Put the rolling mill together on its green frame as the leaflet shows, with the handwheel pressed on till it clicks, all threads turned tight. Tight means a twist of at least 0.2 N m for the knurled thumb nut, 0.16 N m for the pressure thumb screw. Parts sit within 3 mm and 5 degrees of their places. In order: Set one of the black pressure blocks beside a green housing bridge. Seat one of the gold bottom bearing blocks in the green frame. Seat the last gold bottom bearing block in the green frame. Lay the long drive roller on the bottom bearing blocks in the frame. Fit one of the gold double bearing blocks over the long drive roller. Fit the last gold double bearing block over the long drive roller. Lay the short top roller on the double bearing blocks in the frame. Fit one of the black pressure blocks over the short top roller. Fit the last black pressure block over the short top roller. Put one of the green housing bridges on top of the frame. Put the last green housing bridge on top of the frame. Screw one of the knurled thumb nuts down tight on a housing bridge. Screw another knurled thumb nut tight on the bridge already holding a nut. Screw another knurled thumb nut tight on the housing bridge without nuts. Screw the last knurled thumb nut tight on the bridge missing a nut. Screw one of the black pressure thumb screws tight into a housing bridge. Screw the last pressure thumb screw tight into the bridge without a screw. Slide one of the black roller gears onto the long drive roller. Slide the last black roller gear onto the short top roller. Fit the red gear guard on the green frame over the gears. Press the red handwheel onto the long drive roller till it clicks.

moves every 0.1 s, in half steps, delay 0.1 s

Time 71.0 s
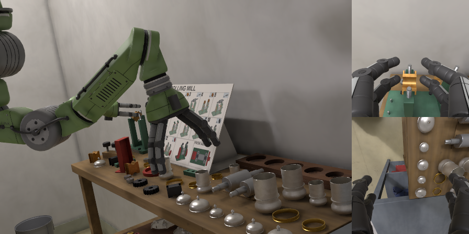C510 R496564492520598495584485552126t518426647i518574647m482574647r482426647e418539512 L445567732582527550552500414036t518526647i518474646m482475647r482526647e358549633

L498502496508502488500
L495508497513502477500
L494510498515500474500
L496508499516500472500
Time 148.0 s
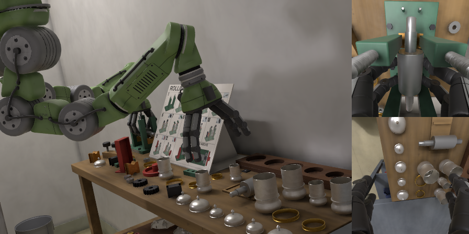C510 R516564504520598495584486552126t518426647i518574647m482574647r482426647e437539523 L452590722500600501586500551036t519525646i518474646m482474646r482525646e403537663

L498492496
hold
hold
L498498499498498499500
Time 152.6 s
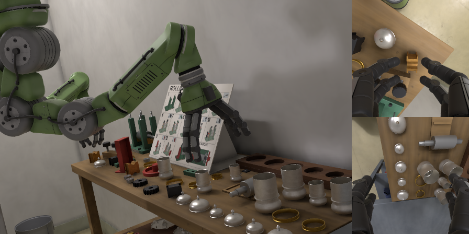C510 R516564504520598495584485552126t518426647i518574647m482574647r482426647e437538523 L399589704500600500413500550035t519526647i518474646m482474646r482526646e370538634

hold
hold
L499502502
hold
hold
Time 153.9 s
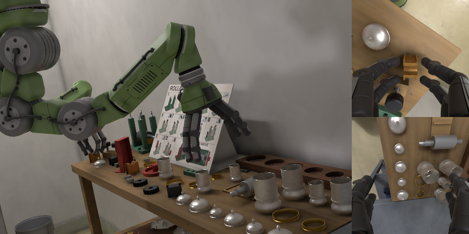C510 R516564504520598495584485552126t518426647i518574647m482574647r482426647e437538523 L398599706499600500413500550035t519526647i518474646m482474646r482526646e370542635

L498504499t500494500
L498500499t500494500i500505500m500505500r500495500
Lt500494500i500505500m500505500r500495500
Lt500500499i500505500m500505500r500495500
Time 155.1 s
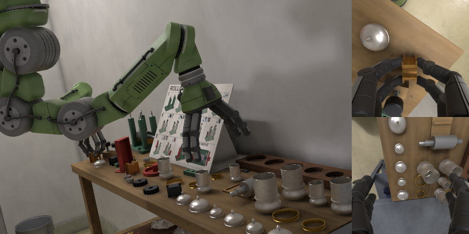C510 R516564504520598495584485552126t518426647i518574647m482574647r482426647e437538523 L398600706499600500413500550018t519515646i518481646m482482645r482516645e370543635

L498478499
L498468499
L498458499
L498456499
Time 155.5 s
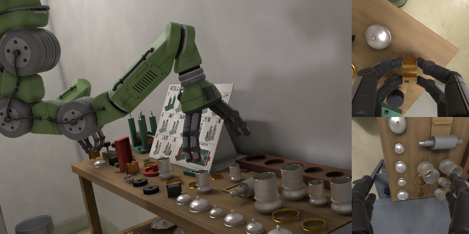C510 R516564504520598495584486552126t518426647i518574647m482574647r482426647e437538523 L398595706500600500413500550018t519515646i518481646m482482645r482516645e370543635

L500460500
L498474499
hold
L498498499
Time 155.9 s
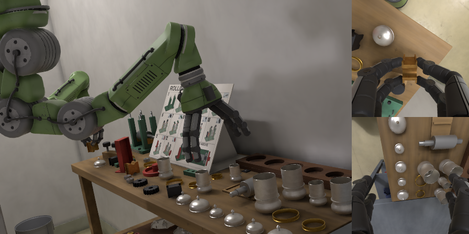C510 R516564504520598495584485552126t518426647i518574647m482574647r482426647e437538523 L398588706499600500413500550018t519515646i518481646m482482645r482516645e370539636

hold
L499496502
L499482509500508500500
L501462520500516500500
L504442537500524500500
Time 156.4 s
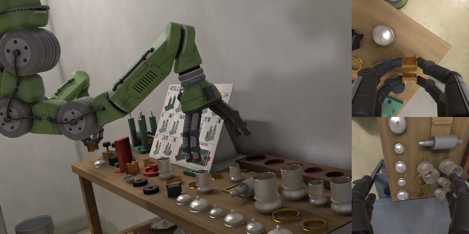C510 R516564504520598495584485552126t518426647i518574647m482574647r482426647e437538523 L399587707499600500414500552018t519515646i518481646m482482645r482516645e371539637

L511432548500528500500
L519430557500526500500
L524430560500522500500
Re500498500 L530426559500522500500e530454569
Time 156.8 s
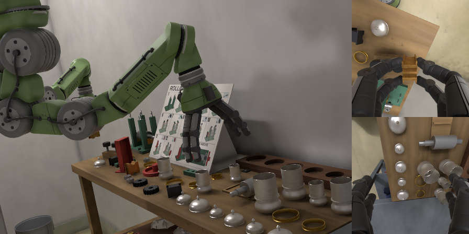C510 R516564504520598495584485552126t518426647i518574647m482574647r482426647e437538523 L401574717499600499425500567018t519515646i518481646m482482645r482516645e374531648

L531420555502524501500e531446565
L529414546502528501500
L525414534502528501500
L518428517500524500500
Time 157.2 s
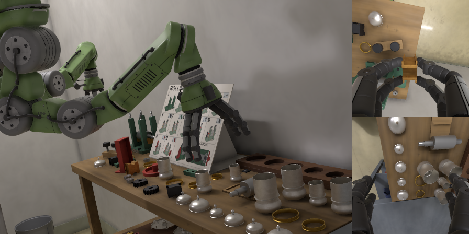C510 R516564504520598495584485552126t518426647i518574647m482574647r482426647e436537523 L408558729498600499439500579018t519515646i518481646m482482645r482516645e381518661

L515444506501520498500
L526470501503512499500
L542492499502506501500t499467480i500548467
L565508501
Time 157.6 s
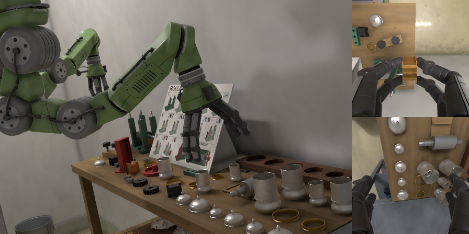C510 R516564504520598495584485552126t518426647i518574647m482574647r482426647e436538523 L413547732498600499451499587018t519515646i518481646m482482645r482516645e384509665

L583520503
L594526504
L595528502501498498500
L584526501
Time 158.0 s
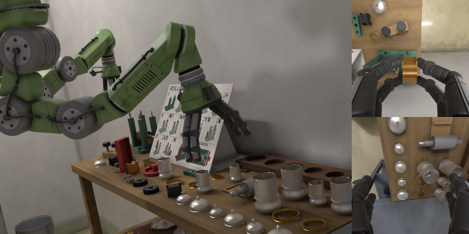C510 R516564504520598495584485552126t518426647i518574647m482574647r482426647e436538523 L429551733497600499452500588018t518516646i518481646m482482645r482516645e394509669

L570524500
L546526500
L522530500502498497500
L507530497
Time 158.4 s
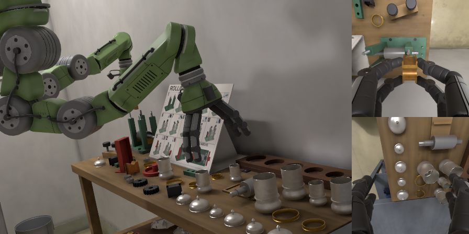C510 R516564504520598495584485552126t518426647i518574647m482574647r482426647e436538523 L445558733497600499452500588018t518516646i518481646m482482645r482516645e403510672

L501526498
L498514499
L498502499
hold
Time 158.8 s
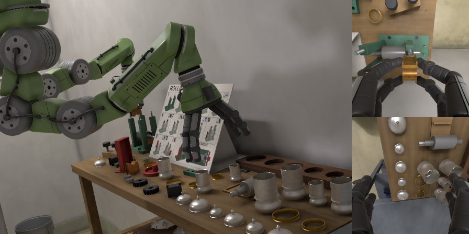C510 R516564504520598495584485552126t518426647i518574647m482574647r482426647e436538523 L446564734498600499451500587018t518516646i518481646m482482645r482516645e403514672

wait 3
L497496498
L495494497
hold
L498496496
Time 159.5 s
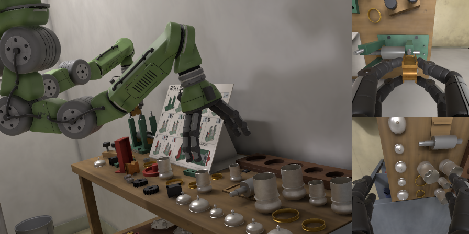C510 R516564504520598495584485552126t518426647i518574647m482574647r482426647e436538523 L446563734498600499451500587018t518516646i518481646m482482645r482516645e403514672

hold
L499498497
L499500497
L498500496
L499500494
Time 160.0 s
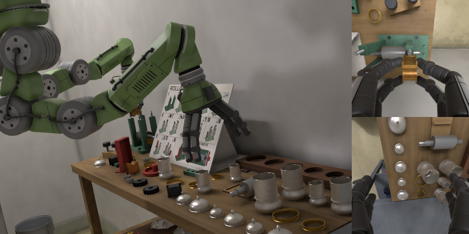C510 R516564504520598495584485552126t518426647i518574647m482574647r482426647e436538523 L446563733498600499451500587018t518516646i518481646m482482645r482516645e403514672

hold
hold
hold
L496502499498498499500
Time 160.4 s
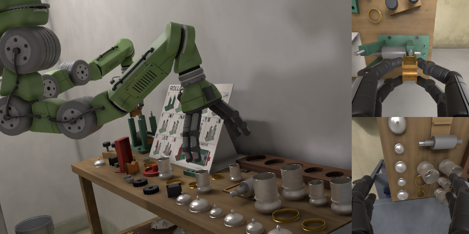C510 R516564504520598495584485552126t518426647i518574647m482574647r482426647e436538523 L446564733498600499451500587018t518516646i518481646m482482645r482516645e403515672

L496506499
L497508498
L498508496t500467481
hold
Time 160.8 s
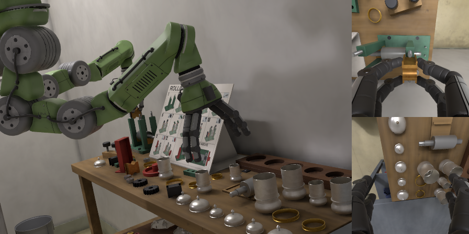C510 R516564504520598495584485552126t518426647i518574647m482574647r482426647e436538523 L446566733498600498450501587018t518516646i518481646m482482645r482516645e402515672

hold
L498496499
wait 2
L497516498
L498536499
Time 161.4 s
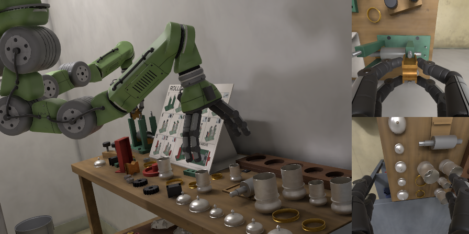C510 R516564504520598495584485552126t518426647i518574647m482574647r482426647e436538523 L446567733498600498450501587018t518516646i518481646m482482645r482516645e402516672

L498548499
L498548499
L497548498502500501500
L497542498
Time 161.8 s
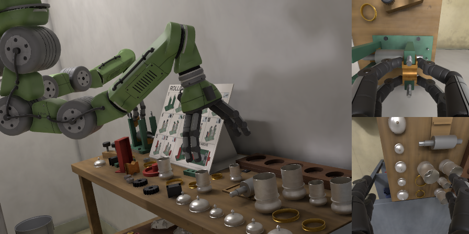C510 R516564504520598495584485552126t518426647i518574647m482574647r482426647e436538523 L446576733498600498450501587018t518516646i518481646m482482645r482516645e402521672

L497530498
L498518499
hold
hold
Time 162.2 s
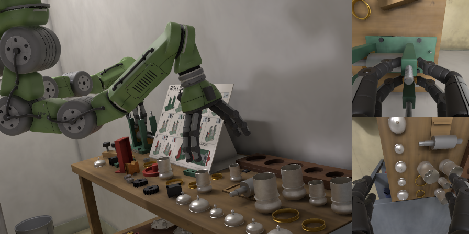C510 R516564504520598495584485552126t518426647i518574647m482574647r482426647e436538523 L446584733498600499450500587018t518516646i518481646m482482645r482516645e402525671

hold
L498500499t500474488i500539478m500537479r500464480
Lt500491497i500515495m500514495r500487495
Lt500501500i500500501m500500501r500500501
Lt500501500i500499500m500499500r500501500
Lt500501500i500499500m500499500r500501500
L497496498t500502499i500499499m500499499r500501499
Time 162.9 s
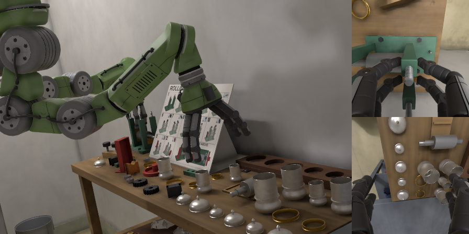C510 R516564504520598495584485552126t518426647i518574647m482574647r482426647e436538523 L446584733498600499450500587023t518518646i518479647m482480646r482519646e402525671

L497476498t500506499i500496499m500496499r500505499
L498452499t500506500i500495500m500495500r500506500
L498428499
L499416497t500504501m500496501r500505501e505460506
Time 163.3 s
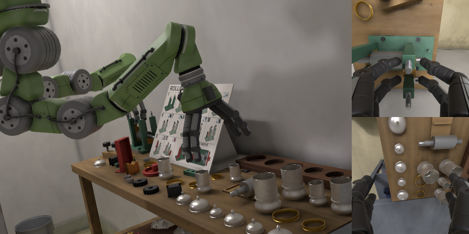C510 R516564504520598495584486552126t518426647i518574647m482574647r482426647e436538523 L446578734498600499450500587033t518524646i518475646m482476646r482523646e402523671

L500422493t500509500i500493500m500492500r500509500
L503436485t500513500i500488500m500487500r500513500
L511456469499500502500t500516500i500483500m500483500r500517500
L519472450496500502500t500514500i500485500m500486500r500514500
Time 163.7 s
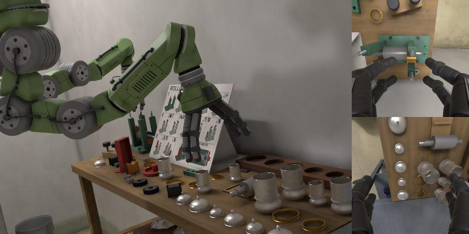C510 R516564504520598495584485552126t518426647i518574647m482574647r482426647e436538523 L446562731498600499450499587053t518535646i518466647m482466646r482534646e403515671

L528480427495502504500
L536482411497502505500i500496500m500496500
L539484401497502505500t500501500r500502500
L538486398495502504500e515498450
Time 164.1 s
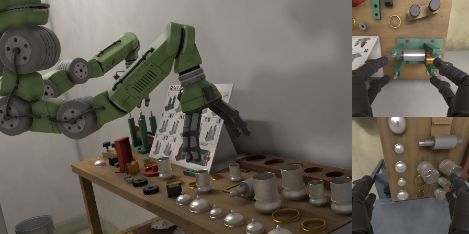C510 R516564504520598495584486552126t518426647i518574647m482574647r482426647e436538523 L453558716495600498451500587076t518546646i518454647m482455646r482545646e405513663

L538494398e515506450
L535502398498500503500
L527516400501500503500
L519528404503498499500
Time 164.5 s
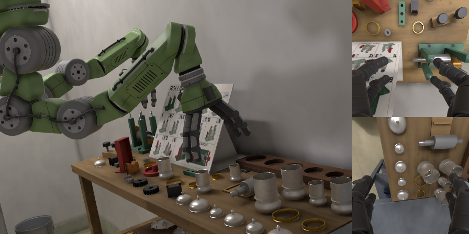C510 R516564504520598495584486552126t518426647i518574647m482574647r482426647e436537523 L461557694493600497451499587076t518546646i518454647m482454646r482546646e406513651

L515536404504496498500
L509540402505496496500
L505544400505496496500
L503544400506496495500
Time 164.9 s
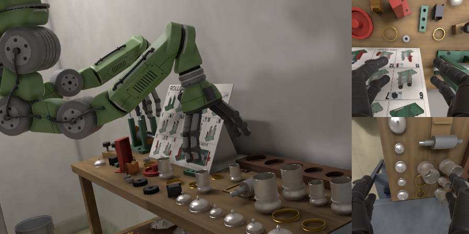C510 R516564503520598495584486552126t518426647i518574647m482574647r482426647e436537523 L464565673496600502449496586076t518546646i518454647m482454646r482546646e402520637

L497544401506496495500
L492544402506496492500
L483546404504496491500
L475546405504496491500
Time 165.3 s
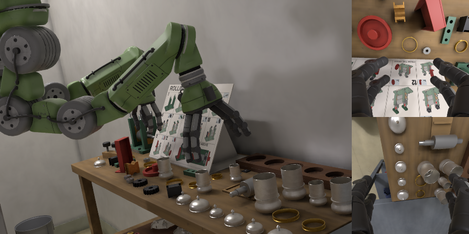C510 R516564503520598495584486552126t518426647i518574647m482574647r482426647e436538523 L464575652501600507446494584076t518546646i518454647m482454646r482546646e393529625

L466546411503496488500
L460544420502498487500
L458536437502498487500
L456528458502496487500
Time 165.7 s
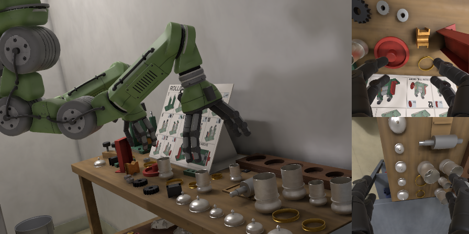C510 R516564503520598495584486552126t518426647i518574647m482574647r482426647e436537523 L457585633510599511444497583076t518546646i518454647m482454646r482546646e378538617

L455522484502494487500
L458516501503494488500
L472508505503496492500
hold
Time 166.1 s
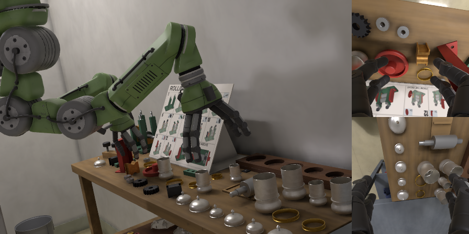C510 R516564503520598495584486552126t518426647i518574647m482574647r482426647e437538523 L449589630519597514440500580076t518546646i518454647m482454646r482546646e363543614

hold
Le514562500
Le513562502
hold
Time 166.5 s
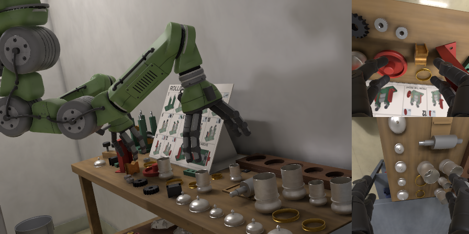C510 R516564503520598495584485552126t518426647i518574647m482574647r482426647e437538523 L448589630519597514440500580076t518546646i518454647m482454646r482546646e361543614

hold
L496500502
hold
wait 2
Re500498500 L497518501e498516499
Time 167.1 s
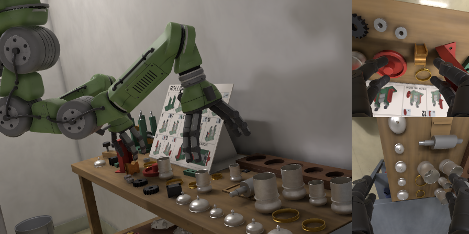C510 R516564503520598495584485552126t518426647i518574647m482574647r482426647e437538523 L448589631519597514440500580076t518546646i518454647m482454646r482546646e361543614

L497536501
L497544501
L500540500501500498500
L499534497
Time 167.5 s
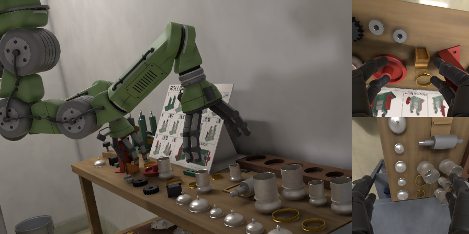C510 R516564503520598495584485552126t518426647i518574647m482574647r482426647e436537523 L448595631519597514440500580076t518546646i518454647m482454646r482546646e361546614

L501522496
L503510492
L506502487
L507500486
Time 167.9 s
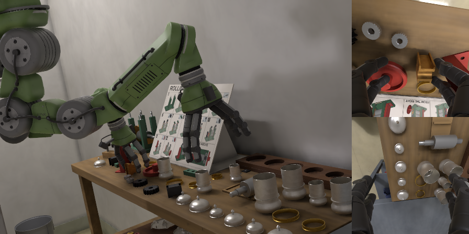C510 R516564503520598495584485552126t518426647i518574647m482574647r482426647e436537523 L449601630519597515440500580076t518546646i518454647m482454646r482546646e361548614

L508500488i500503500m500503500
Li500508500m500509500
L497498501i500512500m500512500
L494498505i500512500m500512500
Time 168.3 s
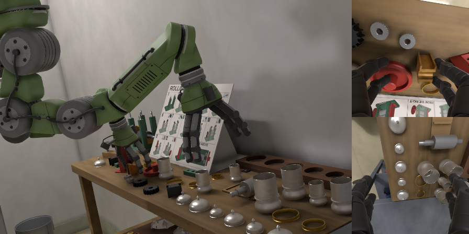C510 R516564504520598495584485552126t518426647i518574647m482574647r482426647e436537523 L451601628519597515440500580074t518547646i518457647m482457646r482547646e362548614

L493498507i500512500m500512500
L493498507t500491500i500509499m500509499r500488500
L493498507t500475497i500528491m500528491r500465494
L494500505t500497500i500503500m500502500r500497500
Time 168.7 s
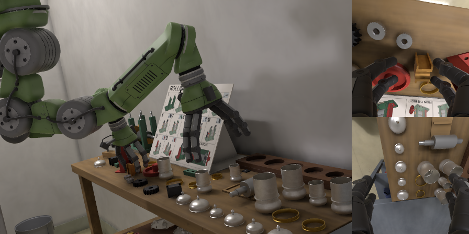C510 R516564503520598495584485552126t518426647i518574647m482574647r482426647e436537523 L450601629519597514440500580057t518544647i518471647m482471646r482544646e361548614

L494500505t500498500i500502501m500502501r500497500
L493500507t500483496i500515495m500515495r500480494
L493498507t500466488i500535481m500535481r500456481
L492498504t500502501i500490502m500491502r500503501
